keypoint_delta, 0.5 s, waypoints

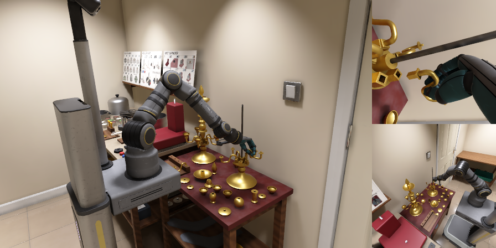R 292 524 1107, 44 88 -17, 70 -22 67, 0, tips 13 35 104, 20 49 105, 5 43 103. Base. Camera 704, -2 31 95, 100 6 0

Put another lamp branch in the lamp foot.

R504514506501501502501501502t502507498i499494498m500500499 B500500500
